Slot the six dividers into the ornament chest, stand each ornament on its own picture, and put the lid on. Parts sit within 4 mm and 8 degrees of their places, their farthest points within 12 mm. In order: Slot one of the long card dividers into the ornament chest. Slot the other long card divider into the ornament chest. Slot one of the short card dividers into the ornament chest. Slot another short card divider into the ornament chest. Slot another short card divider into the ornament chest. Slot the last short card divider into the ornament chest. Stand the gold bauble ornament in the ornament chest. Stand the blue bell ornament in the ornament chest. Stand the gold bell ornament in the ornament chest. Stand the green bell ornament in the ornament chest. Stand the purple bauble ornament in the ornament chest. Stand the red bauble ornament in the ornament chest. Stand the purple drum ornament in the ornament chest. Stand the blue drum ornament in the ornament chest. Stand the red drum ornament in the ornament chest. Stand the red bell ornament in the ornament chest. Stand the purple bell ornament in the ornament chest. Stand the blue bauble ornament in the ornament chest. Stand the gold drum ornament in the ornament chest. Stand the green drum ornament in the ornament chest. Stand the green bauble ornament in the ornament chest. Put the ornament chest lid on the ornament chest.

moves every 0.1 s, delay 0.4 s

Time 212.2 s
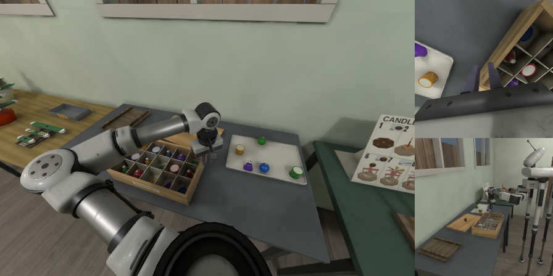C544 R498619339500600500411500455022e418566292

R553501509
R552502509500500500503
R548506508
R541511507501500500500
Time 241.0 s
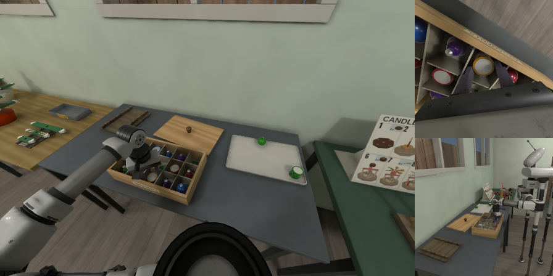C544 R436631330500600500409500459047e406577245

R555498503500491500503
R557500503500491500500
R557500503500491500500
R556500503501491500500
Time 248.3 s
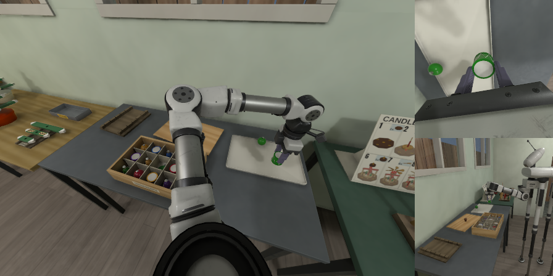C544 R567615341500600500488500401043e477549333

R444500507500488500500e454515475
R443500507500488500500
R443500506500488501500
R444500506500488501500
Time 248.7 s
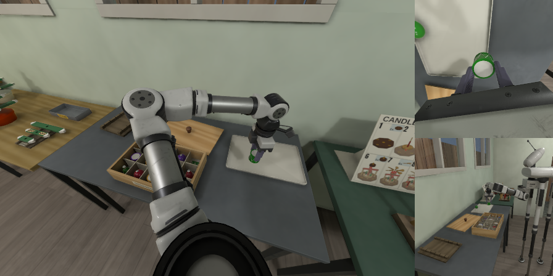C544 R540615345500600500508500400043e450552322

R444500507500488500500
R444500507500487500500
R444501506500488500500
R447502506500491501500
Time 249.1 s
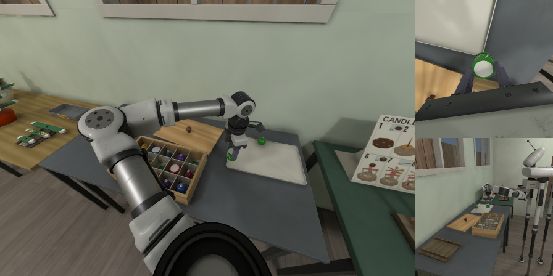C544 R519615347500600500523500403043e436554312

R452505505500494501500
R466507504
R480508502499499500500
R492507501
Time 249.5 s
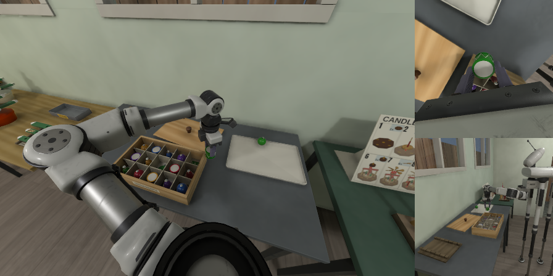C544 R496615350501600500540500408043e423555296

R497505500
R500502500
hold
hold
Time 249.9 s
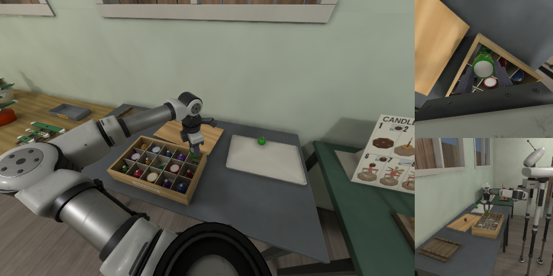C544 R481617352500600500545500411043e417557287

hold
R501509500
R502520499
R502530499
R501534499
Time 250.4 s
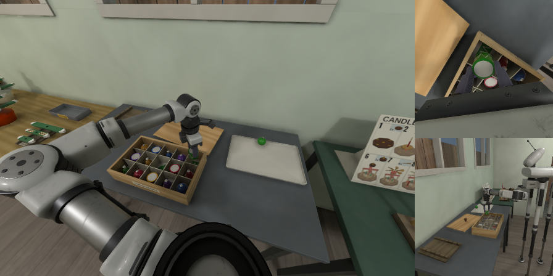C544 R480619352500600500545500411043e417558287

R500529500
R499520500
R499511500501500500500
R500506500
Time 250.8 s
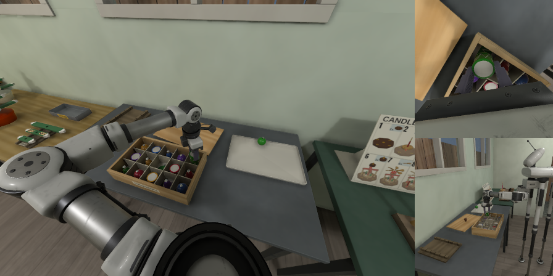C544 R481626352500600499545499411043e417561288

hold
hold
hold
R500500500500500500503
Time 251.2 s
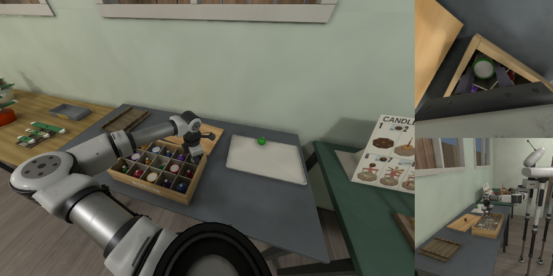C544 R481635352500600500545500411043e416565289

hold
R500495500
R500487500
R500478500
R500470500
R507468503500501500500
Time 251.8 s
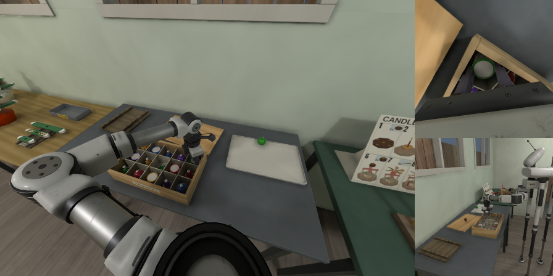C544 R481636352500600500545500411043e416566289

R520472508500503500500
R534482514500506500497
R545492518500510500500
R550498521500513500500
